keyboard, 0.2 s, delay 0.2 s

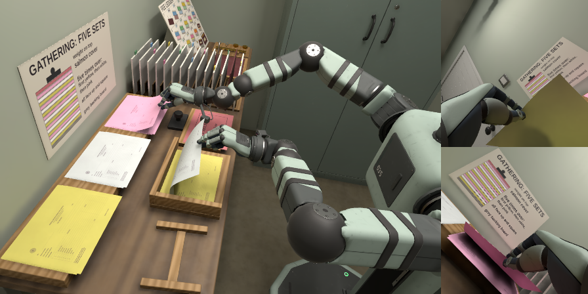R -130 530 844, -69 71 10, -71 -70 11, 0, tips 13 33 106, 14 44 106, 5 37 57, -8 34 51. L 9 470 590, -85 51 12, 52 84 13, 0, tips 12 -34 105, 14 -46 106, 5 -37 58, -8 -35 51. Base. Camera 610, 7 63 78, 99 -11 0

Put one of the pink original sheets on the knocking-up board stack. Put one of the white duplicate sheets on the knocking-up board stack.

R> s1 L> d14 f32 s3 k1 e1 l3
